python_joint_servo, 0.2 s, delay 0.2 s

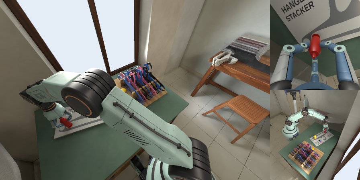R joints -33 43 66 -3 60 -166, 508 357 90, 0 8 -100, -94 -33 -3, 30, tips 0 -23 146, 20 12 146, -20 11 146. Torso joints 182. Base. Camera 40 163 668, 52 -40 -75, -61 -80 0
arm.servo_j([-0.575, 0.745, 1.154, -0.045, 1.040, -2.898])
arm.gripper.move(0.030)
arm.move_thumb(0.000, -0.023, 0.146)
arm.move_index(0.020, 0.012, 0.146)
arm.move_middle(-0.020, 0.011, 0.146)
torso.move(0.182)
base.move(0.000, 0.000, 0.000)

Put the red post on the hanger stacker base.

arm.servo_j([-0.568, 0.755, 1.170, -0.039, 1.000, -2.907])
arm.gripper.move(0.016)
arm.move_thumb(0.000, -0.012, 0.142)
arm.move_index(0.006, 0.004, 0.140)
arm.move_middle(-0.005, 0.003, 0.139)
